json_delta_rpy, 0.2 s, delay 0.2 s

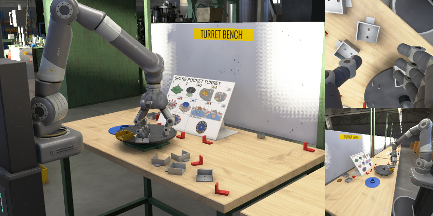R 415 -224 984, 0 1 -100, -55 83 1, 66, tips 0 -45 176, 30 43 178, 0 44 178, -30 44 178. Base. Camera -564 -1423 1450, 63 74 -23, 76 -65 -3

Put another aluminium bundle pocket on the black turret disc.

{"arm": {"position": {"x": -0.5, "y": -6.7, "z": -23.1}, "rotation": {"roll": 0.0, "pitch": -0.3, "yaw": -2.8}, "grip": 0.44}}
